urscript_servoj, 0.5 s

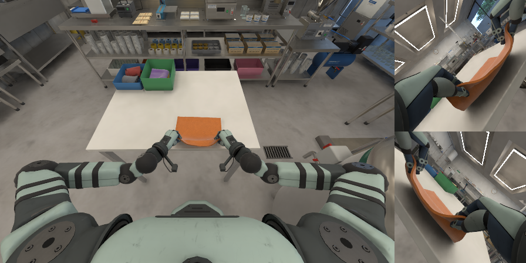R joints 61 60 74 138 -34 50 -121, 441 -93 879, 46 30 -84, 80 28 53, 0, tips 13 31 106, 18 42 105, 3 41 107, -10 38 102. L joints 61 58 75 139 -36 52 -123, 439 82 881, 46 -29 -84, -80 29 -53, 0, tips 10 -32 106, 14 -44 106, 1 -44 107, -11 -38 102. Torso joints 689. Base. Head 0 56. Camera 124 0 1410, 56 0 -83, 0 -100 0
servoj([1.0714, 1.0478, 1.2978, 2.4140, -0.5932, 0.8646, -2.1042]) # right
rq_move(255) # right
set_thumb([0.013, 0.031, 0.106]) # right
set_index([0.018, 0.042, 0.105]) # right
set_middle([0.003, 0.041, 0.107]) # right
set_ring([-0.010, 0.038, 0.102]) # right
servoj([1.0636, 1.0052, 1.3026, 2.4188, -0.6241, 0.9031, -2.1524]) # left
rq_move(255) # left
set_thumb([0.010, -0.032, 0.106]) # left
set_index([0.014, -0.044, 0.106]) # left
set_middle([0.001, -0.044, 0.107]) # left
set_ring([-0.011, -0.038, 0.102]) # left
set_torso([0.689])
set_base([0.000, 0.000, 0.0000])
set_head([0.0000, 0.9764])

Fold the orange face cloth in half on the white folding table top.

servoj([1.6334, 0.9543, 1.2515, 2.3277, 0.4705, 0.8355, -0.9304]) # right
set_thumb([0.015, 0.053, 0.097]) # right
set_index([0.016, 0.028, 0.100]) # right
set_middle([0.003, 0.035, 0.102]) # right
set_ring([-0.010, 0.039, 0.102]) # right
servoj([1.6406, 0.9128, 1.2549, 2.3318, 0.4980, 0.8631, -0.9050]) # left
set_thumb([0.015, -0.059, 0.096]) # left
set_index([0.016, -0.029, 0.100]) # left
set_middle([0.004, -0.033, 0.102]) # left
set_ring([-0.011, -0.039, 0.102]) # left
set_torso([0.688])
